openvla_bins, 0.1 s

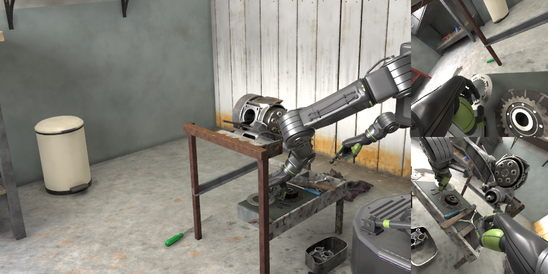R 554 107 1855, -16 95 27, -88 -26 39, 0, tips 33 78 95, 28 106 124, 5 40 64, -10 37 59, -22 37 55. L 249 237 1775, 0 95 32, 99 4 -14, 7, tips 17 -31 106, 18 -62 108, 6 -43 67, -10 -40 60, -21 -39 54. Camera 1060, -5 -95 -32

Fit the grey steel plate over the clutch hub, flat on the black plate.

128 128 128 128 128 128 0 128 128 128 128 128 128 128 128 128 128 128 128 128 128 128 130 122 125 128 128 128 0 128 128 128 128 128 128 128 128 128 128 128 128 128 128 128
